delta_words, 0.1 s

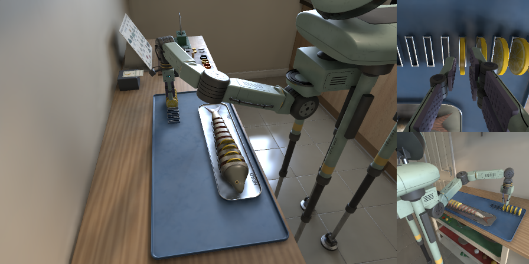R -151 615 1049, -1 100 0, -14 0 99, 18. Base. Camera 700, -2 63 78, 100 2 0

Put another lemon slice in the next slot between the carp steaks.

R right 2 down 14 tipaway 0 close 10 B500500500
